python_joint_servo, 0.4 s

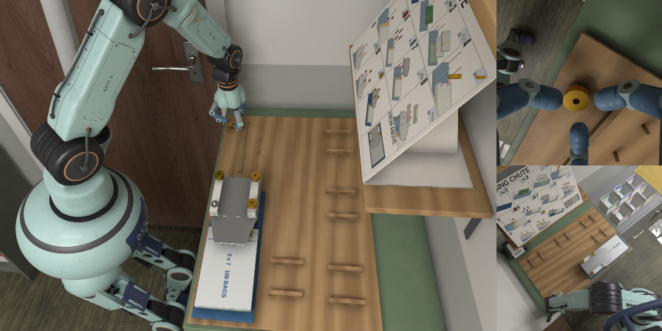R joints -50 32 110 -12 33 60, 278 362 29, 0 0 -100, 100 0 0, 32, tips 0 -24 133, 21 12 132, -21 12 133. Torso joints 271. Base. Camera 482 -573 932, -12 64 -76, 99 11 -6
arm.servo_j([-0.876, 0.555, 1.928, -0.201, 0.577, 1.040])
arm.gripper.move(0.032)
arm.move_thumb(0.000, -0.024, 0.133)
arm.move_index(0.021, 0.012, 0.132)
arm.move_middle(-0.021, 0.012, 0.133)
torso.move(0.271)
base.move(0.000, 0.000, 0.000)

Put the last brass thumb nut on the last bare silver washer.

arm.servo_j([-0.876, 0.565, 1.935, -0.205, 0.559, 1.047])
